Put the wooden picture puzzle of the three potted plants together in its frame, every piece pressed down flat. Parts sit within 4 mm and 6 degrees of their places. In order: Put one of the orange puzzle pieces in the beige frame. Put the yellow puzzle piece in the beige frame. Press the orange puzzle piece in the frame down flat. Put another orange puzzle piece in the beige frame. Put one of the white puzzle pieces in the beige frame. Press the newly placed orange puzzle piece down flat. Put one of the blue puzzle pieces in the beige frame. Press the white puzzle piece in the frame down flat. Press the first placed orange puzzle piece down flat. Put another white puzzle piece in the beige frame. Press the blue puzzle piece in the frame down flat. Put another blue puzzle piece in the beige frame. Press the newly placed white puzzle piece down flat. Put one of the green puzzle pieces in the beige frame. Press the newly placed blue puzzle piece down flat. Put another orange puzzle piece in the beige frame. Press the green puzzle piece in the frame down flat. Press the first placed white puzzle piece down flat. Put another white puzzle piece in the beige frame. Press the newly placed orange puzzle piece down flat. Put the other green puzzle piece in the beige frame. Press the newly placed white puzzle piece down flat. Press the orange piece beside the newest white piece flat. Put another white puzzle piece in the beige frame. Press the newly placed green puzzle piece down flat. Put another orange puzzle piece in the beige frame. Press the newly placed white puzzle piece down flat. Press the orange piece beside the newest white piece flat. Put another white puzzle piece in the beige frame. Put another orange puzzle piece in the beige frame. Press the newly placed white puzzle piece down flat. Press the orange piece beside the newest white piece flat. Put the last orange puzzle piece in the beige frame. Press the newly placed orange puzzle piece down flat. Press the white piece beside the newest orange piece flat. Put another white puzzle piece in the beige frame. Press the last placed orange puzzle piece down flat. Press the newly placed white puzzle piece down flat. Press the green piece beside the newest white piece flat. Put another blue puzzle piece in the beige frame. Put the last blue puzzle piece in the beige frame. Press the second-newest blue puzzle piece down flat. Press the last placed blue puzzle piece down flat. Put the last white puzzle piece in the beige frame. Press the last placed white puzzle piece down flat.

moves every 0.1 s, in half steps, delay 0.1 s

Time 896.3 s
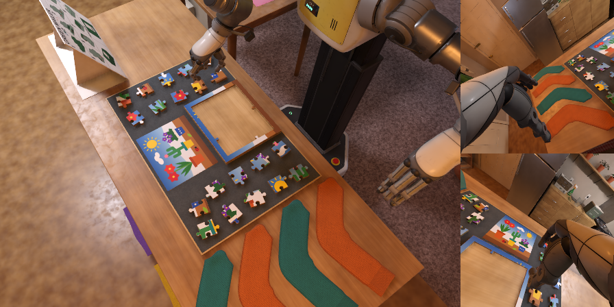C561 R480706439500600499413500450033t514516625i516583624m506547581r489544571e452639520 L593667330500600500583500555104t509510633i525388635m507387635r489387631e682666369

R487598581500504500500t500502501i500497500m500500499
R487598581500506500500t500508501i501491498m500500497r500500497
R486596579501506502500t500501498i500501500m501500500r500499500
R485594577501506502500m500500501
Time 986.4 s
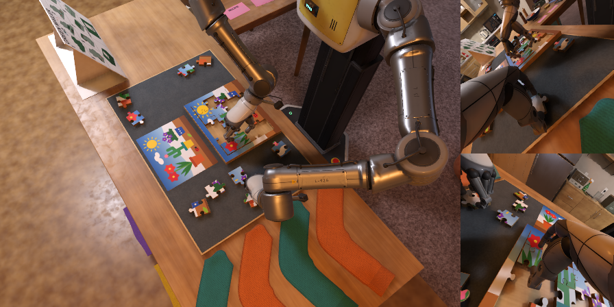C561 R507753411504600491414499448030t514519622i516582624m507547578r489544569e476645469 L522758357500600501538501407026t515479622i517422624m507453575r489456566e604666342

R536494509516500510500r500500501 L501478502t501490498i501511497m500500497r500499498e495486498
R535504507515500508500e538502463 L501468502t501489498m500499497r500499498
R521512505e524510477 L504466503t501488498i501512497r500499498
R504514504 L500472504t501487498i502513496m500499498r500499498
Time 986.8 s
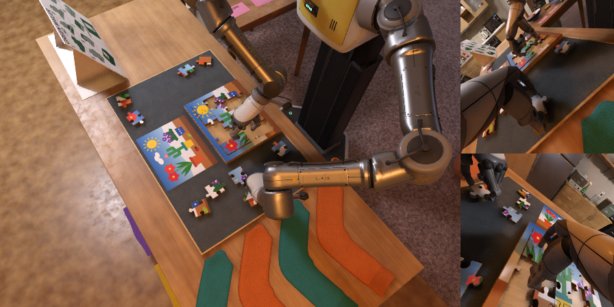C561 R512752413500600499414499448030t514519622i516582624m507547580r489543571e482644463 L522754357499600501538501407026t515479622i517422624m507453571r489455564e605663342

R500512504 L500488504t501487497m500499498r500499498
Lt501487497r500499498
Ri500501500 Lt501487497m500500499
Lt501487497m500500499
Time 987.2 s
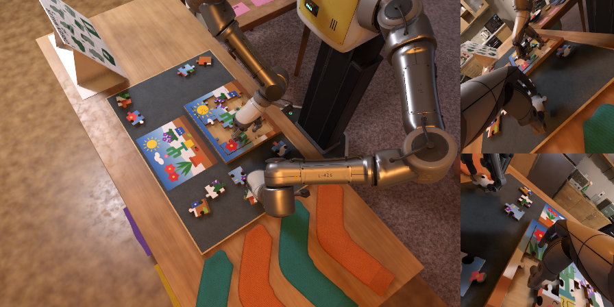C561 R513754413500600499414499448029t514519622i517581623m507547580r489543571e483645462 L522751357499600500538501407026t515479623i517422624m507451569r489454561e605661342

Ri499502500 Lt501487497
R500500504500500500500 L500496504t501487497
R500494504i499502501 L497490513502494499500t501487497
R498484505500502500500 L496484524501484497500t501487497
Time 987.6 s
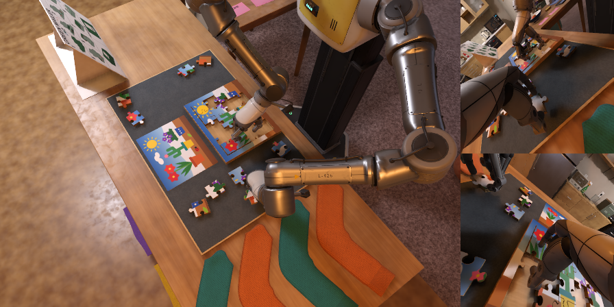C561 R513754413499600500414499448030t514519622i516582623m507547580r489543571e483646462 L522751357500600501538501408026t515479623i517422624m507451568r489453561e605661342

R495478516500510500500 L494486541501472497500t501487497
R488478533500520500500i500499500 L493492557502460499500t501487497
R476486559500538500500 L490496570502452499500t501487497
R463494583500552500500 L489498577500446500500t501487497
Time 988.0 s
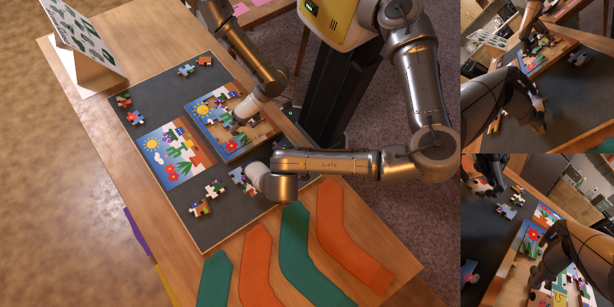C561 R511751417499600499410499457030t514519622i516583624m507547580r489543571e482643463 L520749365501600502558501418026t515479623i517422624m507451568r489453561e608659341

R456500596500560500500 L488498575501448502500t501487497
R457502598500562500500 L489498577502452504500t501487497
R456500600502566499500 L490498579501452502500t501487497
R452500609502572499500 L490498583501448502500t501488497
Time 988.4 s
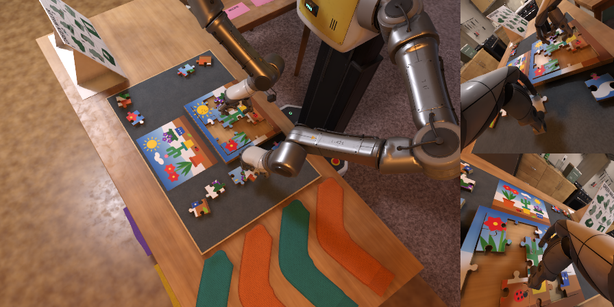C561 R502751436500600499400500497030t514519622i516583624m507547580r489543571e474646471 L518749380501600503582500443026t515479623i517422624m507451568r489453561e610656341

R447500618503576501500 L488500584500444504500t501488497
R446500621503578501500 L487500585498442505500t501488497
R447500623502578499500 L486498583497442504500t501488497
R446502624502578499500 L486498583499442503500t501488497
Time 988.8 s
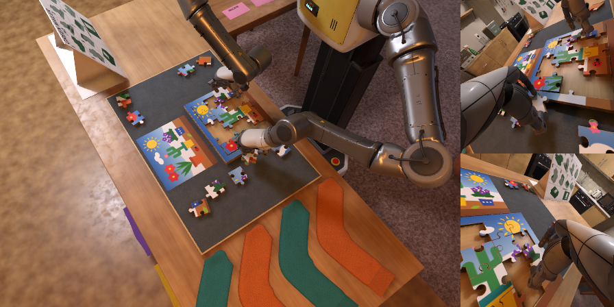C561 R492750459500600499412500548030t514519622i516583624m507547580r489543571e464650485 L515749397500600503598501479026t515479622i517422624m507451568r489453560e615677344

R445502622503578501500 L486500583499442503500t501488497
R445500622503580501500 L486500583498442501500t501488497
R446500621502580499500 L488498582498442501500t501488497
R446500621502578499500 L488498582497442499500t501488497e408600584
